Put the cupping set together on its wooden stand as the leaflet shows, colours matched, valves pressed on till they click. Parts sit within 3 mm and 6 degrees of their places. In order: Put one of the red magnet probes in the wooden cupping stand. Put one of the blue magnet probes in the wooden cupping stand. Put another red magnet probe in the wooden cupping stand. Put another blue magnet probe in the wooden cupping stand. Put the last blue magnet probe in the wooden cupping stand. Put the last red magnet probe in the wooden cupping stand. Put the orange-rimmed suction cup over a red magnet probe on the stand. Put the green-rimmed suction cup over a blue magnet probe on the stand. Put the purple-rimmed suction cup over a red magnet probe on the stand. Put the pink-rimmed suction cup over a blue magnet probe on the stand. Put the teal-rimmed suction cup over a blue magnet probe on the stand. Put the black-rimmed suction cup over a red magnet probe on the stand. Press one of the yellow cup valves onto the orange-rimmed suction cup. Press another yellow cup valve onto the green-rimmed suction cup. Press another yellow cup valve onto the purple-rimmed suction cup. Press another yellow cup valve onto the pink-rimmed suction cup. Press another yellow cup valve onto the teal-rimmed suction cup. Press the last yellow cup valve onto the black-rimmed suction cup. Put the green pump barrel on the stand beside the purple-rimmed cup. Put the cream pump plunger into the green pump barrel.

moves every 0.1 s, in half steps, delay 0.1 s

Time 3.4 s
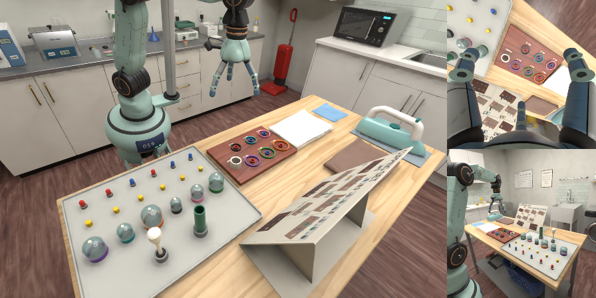C541 R516576414500600499580500561142t500418647i571541647m429541647e437512452

hold
B505497500
B515490499
B526483498
B530480498
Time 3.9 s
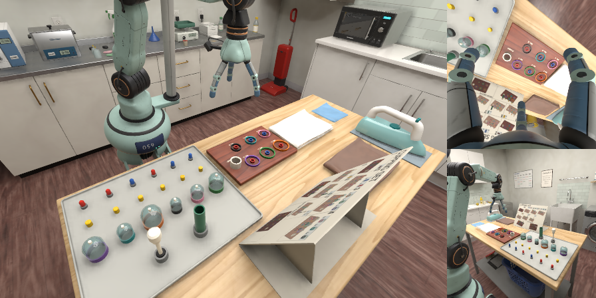C541 R516576410500600499580501560142t500418647i571541647m429541647e437512449

B525484498
hold
hold
hold
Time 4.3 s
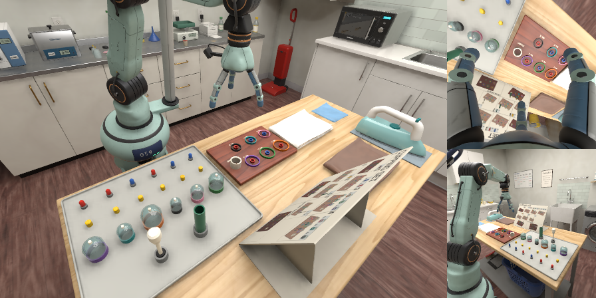C541 R516577397500600500580500560142t500418647i571541647m429541647e438512437

hold
hold
hold
hold
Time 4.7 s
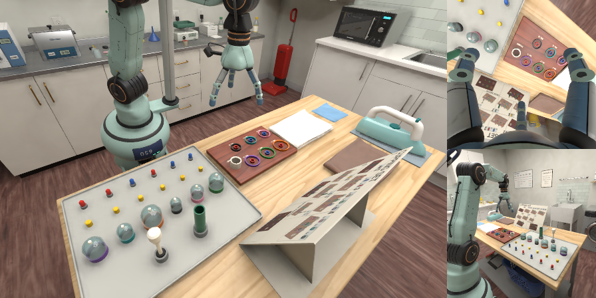C541 R516576399500600499580500560142t500418647i571541647m429541647e438512438

R494502499500504500500t500505500i495497500m505497500
R487506496500506500500t500512500i490494500m510494500
R479510493500508500500t500511500i490494500m510494500
R473512492500508500500t500509499i491495499m509495499
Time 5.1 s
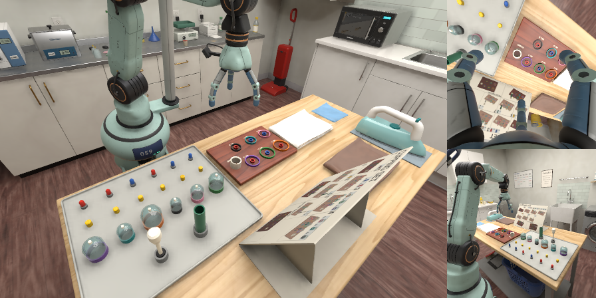C541 R514577398500600499582500558130t500427647i563536647m437536647e437512438

R466514491500508500500t500506500i491495500m509495500
R462518487500508500500t500505500i490495500m510495500
R458520486500506500500t500506500i490494500m510494500
R456522486500506500500t500507500i490494500m510494500
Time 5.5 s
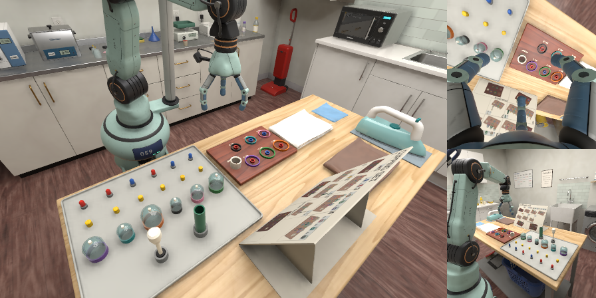C541 R507581396500600499585500553107t500435647i552530647m448530647e432510439

R456522486500508500500t500508500i490494500m510494500
R456524486500508502500t500508500i490494500m510494500
R456524486500508502500t500508500i490494500m510494500
R453524485500508500500t500509500i490494500m510494500
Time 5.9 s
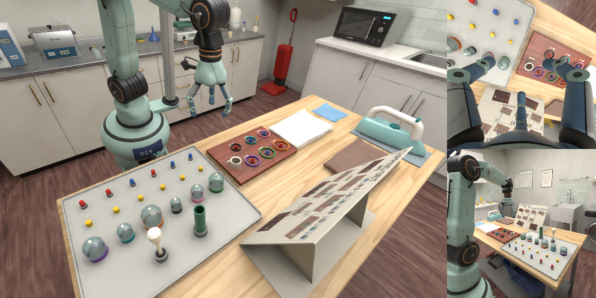C541 R497586393500600500588500548082t500445647i540523647m460523647e427508442

R455524484500508500500t500509500i489494500m511494500
R456524486498508500500t500511500i489494500m511494500
R456524486498508500500t500512500i489494500m511494500
R456526486500508502500t500512500i489494500m511494500
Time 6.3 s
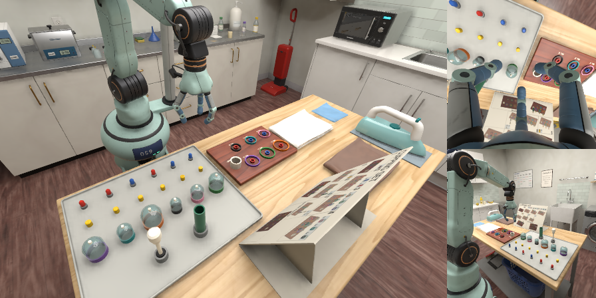C541 R487591390501600499591500542055t500457647i528516647m472516647e422507444

R458526486500506502500t500512500i495497500m505497500
R458528486500506500500t500513500i496497500m504497500
R458528486500508500500i499499500m501499500
R456530486500508500500t500507497i487493495m513493495
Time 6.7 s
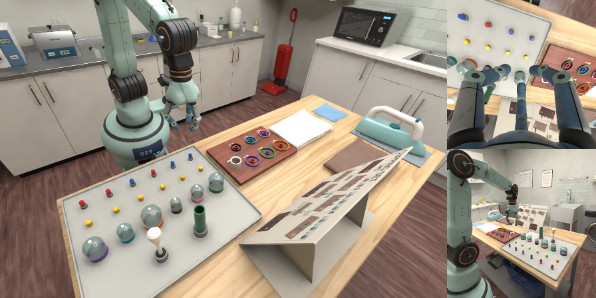C541 R477597387500600500593500538033t500473647i520512647m480512647e420507446

R458530486498508500500t500504500i499499500m501499500
R458530488498508502500t500509497i490494495m510494495
R460530488500508502500t500501501i505503502m495503502
R462532487500508500500
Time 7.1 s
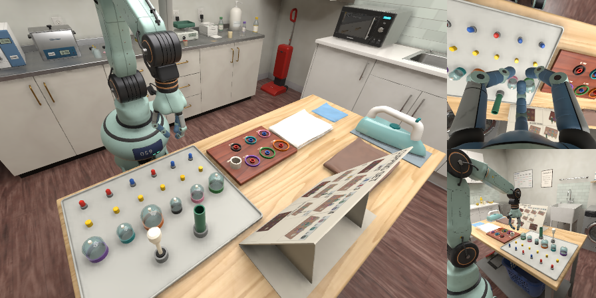C541 R468604384500600500595500532016t500481645i513507644m487507644e418506447

R462536487500508500500
R462536487500508500500
R462536487500506500500
R464538489498508502500
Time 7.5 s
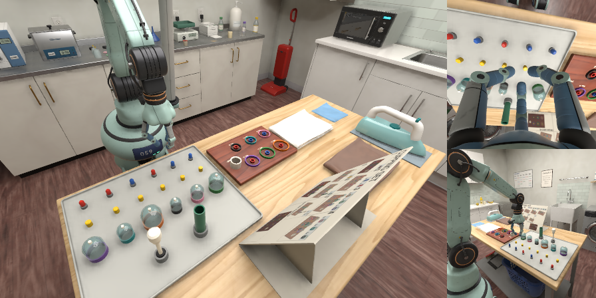C541 R459612382501600500597499526027t500478646i518511647m482511647e419506446

R466540489498508502500
R468542491500508500500
R473544492500508500500
R475544492498508500500
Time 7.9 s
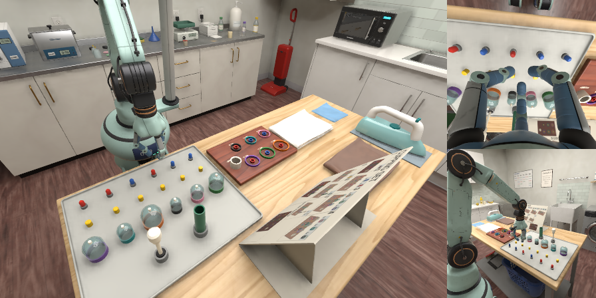C541 R452621380500600500598500520027t500478646i519511647m481511647e421507443

R479544493500508500500
R485542494500506500500
R492536497500506502500
R494530499498508502500
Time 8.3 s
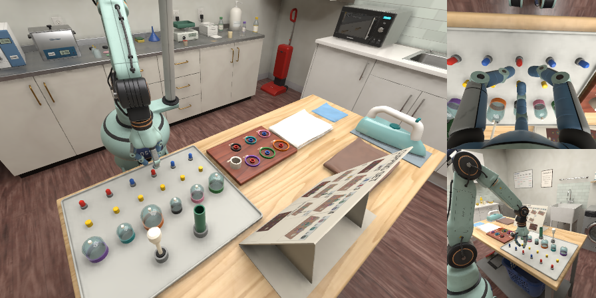C541 R448630378500600500599500515027t500478646i519511647m481511647e423509438

R498522498
R498516500
R500508500
hold
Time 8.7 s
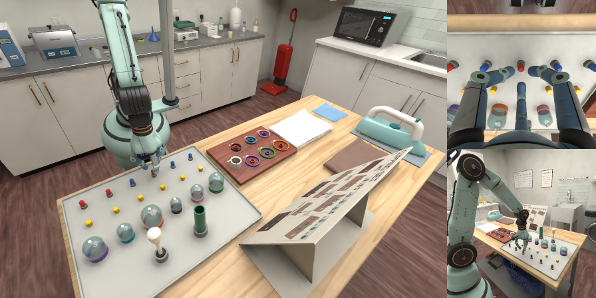C541 R447635378500600500599500513027t500478646i519511647m481511647e424510435

R500500500
hold
R500502500
R496514501
R494528501
R496530501
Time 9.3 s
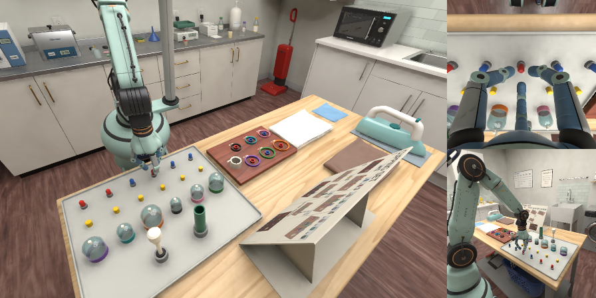C541 R447636378500600500599500513027t500478646i519511647m481511647e425510434

R498524500
hold
R500504500
hold
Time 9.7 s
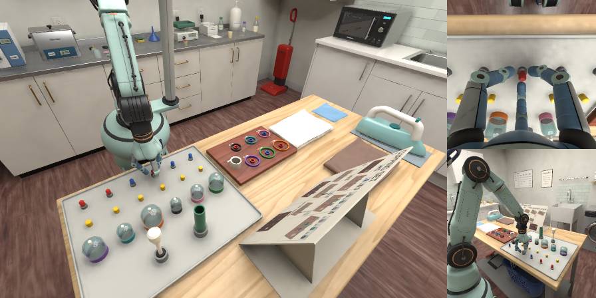C541 R446641378500600500599500513027t500478646i519511647m481511647e426511430

Rt500504500i495497500m505497500
hold
Rt500504501i495497500m505497500
Rt500504501i495497500m505497500
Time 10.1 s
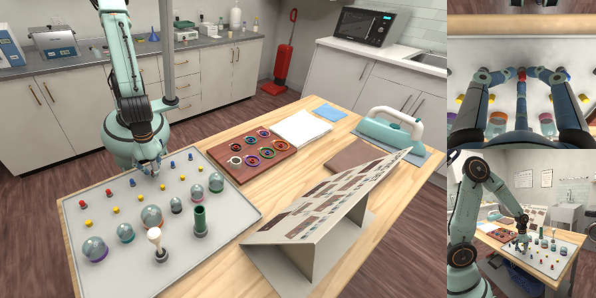C541 R446641378500600500599500513019t500482646i515509647m485509647e426511430

Rt500505500i495497500m505497500
Rt500506500i495497500m505497500
Rt500504498i495497497m505497497
Rt500509495i487493492m513493492
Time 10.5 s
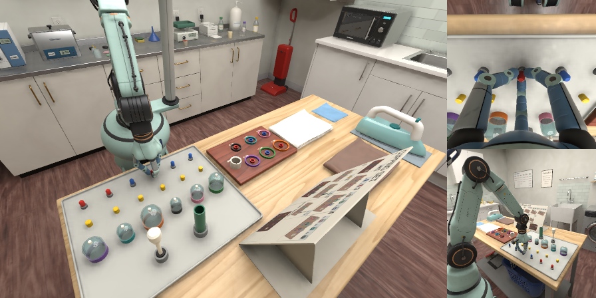C541 R446641378500600500599500513011t500486648i511507648m489507648e426511430

Rt500515491i481489486m519489486
Rt500516491i480489486m520489486
R500490500i480489486
R500476500m520489486
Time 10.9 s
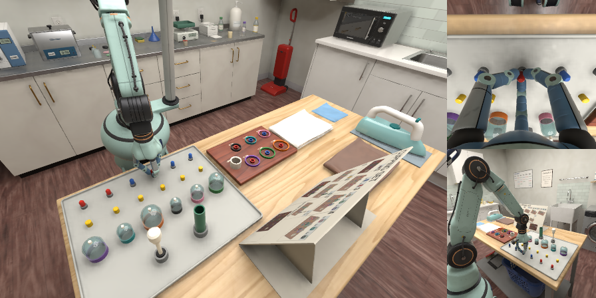C541 R446641378500600500599500513008t500487646i510506646m490506646e426511430

R513460506
R537444515
R564444523
R587460530502500500500
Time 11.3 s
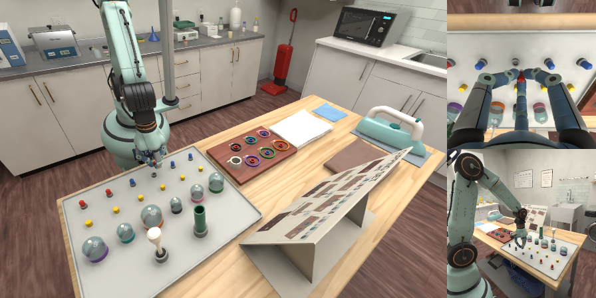C541 R452631380500600499599501512008t500487646i510506646m490506646e424509437

R602476535
R605486537
R607494539
R609498538
